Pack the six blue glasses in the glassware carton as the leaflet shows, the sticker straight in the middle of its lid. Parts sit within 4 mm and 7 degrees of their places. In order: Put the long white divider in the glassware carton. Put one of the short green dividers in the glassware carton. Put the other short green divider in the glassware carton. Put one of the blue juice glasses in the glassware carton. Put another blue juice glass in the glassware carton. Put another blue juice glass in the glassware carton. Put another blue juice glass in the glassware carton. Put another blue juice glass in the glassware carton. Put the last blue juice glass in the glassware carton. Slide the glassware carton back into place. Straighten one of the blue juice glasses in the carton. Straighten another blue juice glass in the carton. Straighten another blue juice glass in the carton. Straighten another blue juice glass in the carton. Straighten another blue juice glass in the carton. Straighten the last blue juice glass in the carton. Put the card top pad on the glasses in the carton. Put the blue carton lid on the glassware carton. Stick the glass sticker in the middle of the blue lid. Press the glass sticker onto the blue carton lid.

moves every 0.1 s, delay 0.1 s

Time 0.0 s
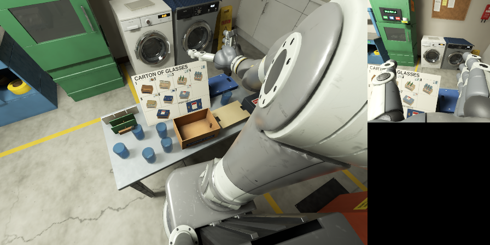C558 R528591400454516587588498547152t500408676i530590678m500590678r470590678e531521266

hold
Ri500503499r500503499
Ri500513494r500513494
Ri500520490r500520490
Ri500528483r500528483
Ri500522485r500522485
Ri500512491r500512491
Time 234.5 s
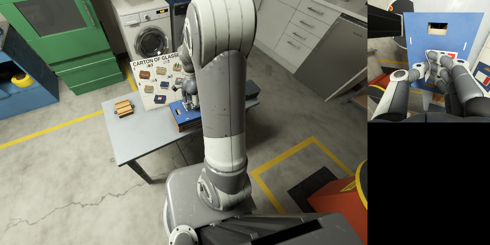C558 R513660375509597478463524590000t500489676i530507677m500510678r470507677e515533312

Rt500490503i500503501m500501500
Rt500491503
Rt500490502
R500501500t500490502
Rt500490502
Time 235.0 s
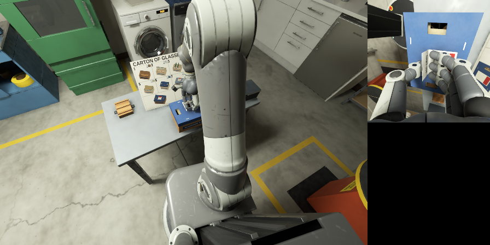C558 R513660375509597478463524590009t500478678i530510678m500510677r470510678e515533312

Rt500490502r500501501
Rt500491501i500502501
hold
Rt500495499i500504501
Ri500504502r500503502
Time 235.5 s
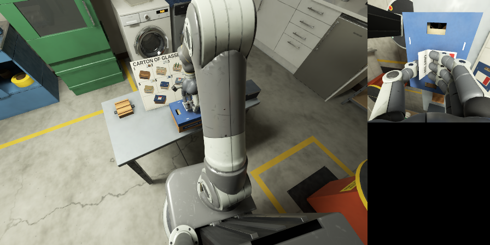C558 R513660376509597478463524590018t500468680i530509677m500510677r470509677e515533312

Rt500498498i500505502r500504502
hold
Rt500493500i500502501r500503501
Rt500491500
Rt500491500r500502500
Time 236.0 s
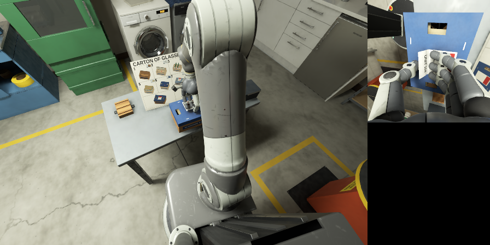C558 R513660375509597478463524590022t500464679i530511678m500510677r470510678e515533312

Rt500491500i500500501
Rt500491500
Rt500492500r500502501
R500499500
R499496500
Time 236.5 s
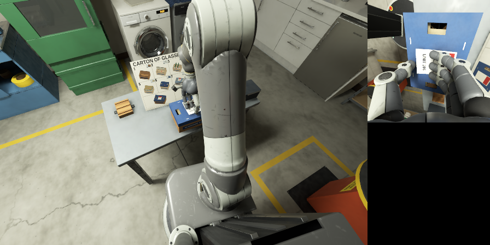C558 R513660375509597478463524590035t500452679i530510678m500510677r470511678e515533312

R499493499t500493499i500500499r500499500
R501492497i500500499
R504494492
R503498493t500495498
R501500497t500495498
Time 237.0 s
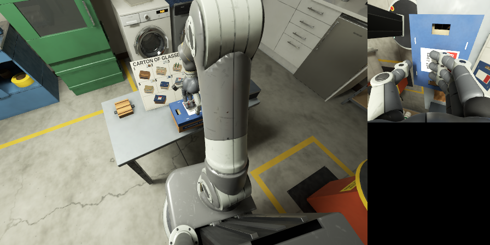C558 R513657373509597478463524590042t500445678i530510678m500510677r470511678e516532310

R500500500t500495498
R500500500
R503501493
R507503484
R507505483
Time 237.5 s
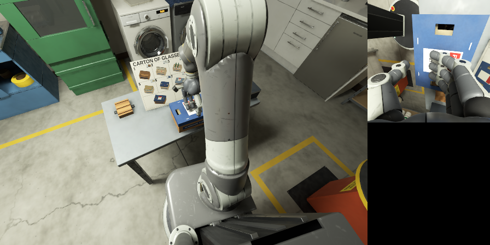C558 R514657371509597478463524590047t500440676i530510678m500510677r470511678e517531308

R504506490
R501506497
R501506499
hold
R500502500
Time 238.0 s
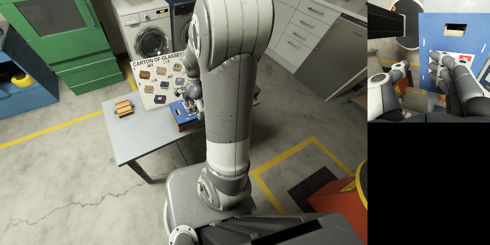C558 R516660367509597478463524590047t500440676i530510678m500510677r470510678e518530306

R499499501i500501501r500501501
R499495503r500502501
R496494510r500502501
R493495517r500501500
R491498521r500500499
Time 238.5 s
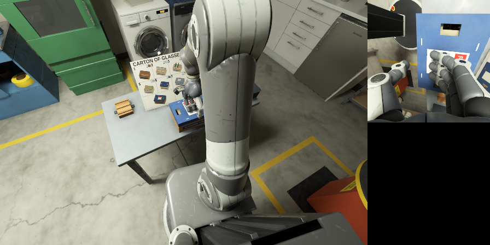C558 R515658370509597478463524590047t500440676i530511679m500510677r470511679e517530307

R491501522
R493503517r500499500
R496504509
R499505503
R500504501
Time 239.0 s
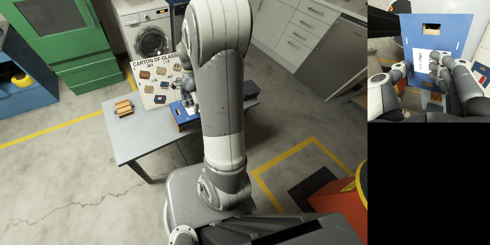C558 R511659378509597477463525590047t500440676i530511679m500510677r470511678e514534314

R500503500
Rr500501500
R500500500i500502500r500503500
R499497502r500504501
R497496508i500503501r500503501
R495497513i500501500r500500501
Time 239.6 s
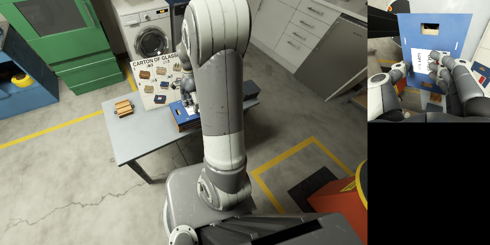C558 R511659379509597478463524590047t500440676i530511678m500510677r470511678e514535315

R495500513i500499500r500498500
R497502508
R499503504
R500504501
R500503500
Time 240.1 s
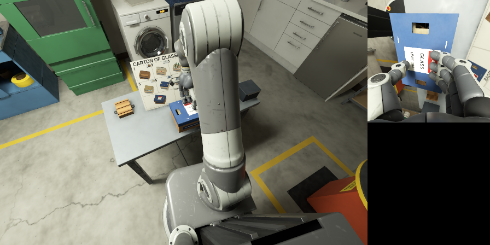C558 R509659384509597477463524590047t500440676i530511678m500510677r470511678e513537319

R500502499
Rr500502500
Ri500502501r500503500
Rr500504501
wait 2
R500497500i500501501r500501501
R500490500i500501500r500501500
R501482497502500501500t500496500i500507499m500508500r500506499
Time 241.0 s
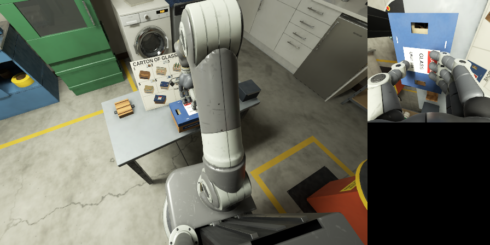C558 R509659384509597478463524590047t500440676i530511678m500510677r470512678e513537318

R502476494505500502500t500488500i500517499m500519500r500518499
R504468490509500503500t500481500i500537501m500538501r500538501
R506461486512500505500t500479501i500544501m500544501r500545501
R507458484513500506500t500484499i500534500
R507459484513500505500t500493500i500520499m500520499r500519499
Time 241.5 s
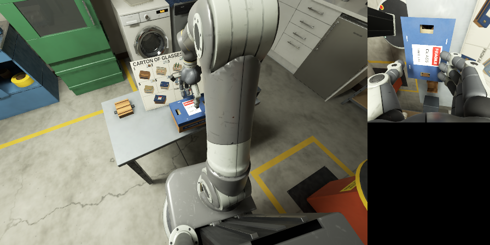C558 R510644380504599490462510592096t500423676i530543679m500543679r470544679e520528301

R505467488510500504500t500501499
R503476491507500503500t500504500
R502487495504500502500t500506500i500502500
R501495498t500506500
Rt500507500
